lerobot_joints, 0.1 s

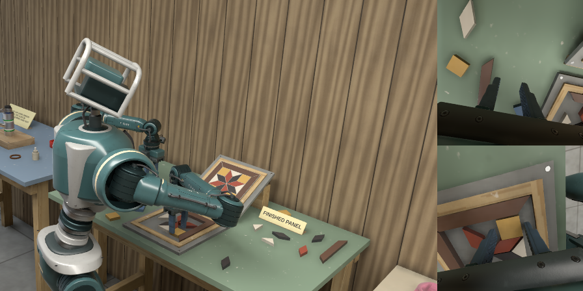R joints 71 22 -89 117 -108 92 -16, 325 -27 41, 0 0 -100, -94 -34 0, 50. L joints 80 76 -85 118 -94 87 -118, 378 340 97, 0 0 -100, 35 -94 0, 36. Torso joints 424. Base. Camera -456 -1486 923, 51 80 -32, 86 -51 8
{"right_j1.pos": 71.2, "right_j2.pos": 22.0, "right_j3.pos": -89.2, "right_j4.pos": 116.9, "right_j5.pos": -108.4, "right_j6.pos": 92.5, "right_j7.pos": -15.7, "right_grip.pos": 45, "left_j1.pos": 80.0, "left_j2.pos": 76.3, "left_j3.pos": -85.3, "left_j4.pos": 118.1, "left_j5.pos": -94.4, "left_j6.pos": 86.6, "left_j7.pos": -117.9, "left_grip.pos": 33, "t1.pos": 423.7, "forward.pos": 0.0, "left.pos": 0.0, "turn_left.pos": 0.0}

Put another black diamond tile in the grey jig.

{"right_j1.pos": 72.6, "right_j2.pos": 28.0, "right_j3.pos": -86.4, "right_j4.pos": 119.9, "right_j5.pos": -105.6, "right_j6.pos": 93.7, "right_j7.pos": -13.2, "right_grip.pos": 45, "left_j1.pos": 80.0, "left_j2.pos": 76.3, "left_j3.pos": -85.3, "left_j4.pos": 118.2, "left_j5.pos": -94.4, "left_j6.pos": 86.7, "left_j7.pos": -117.8, "left_grip.pos": 33, "t1.pos": 423.7, "forward.pos": -0.1, "left.pos": 0.0, "turn_left.pos": 0.0}
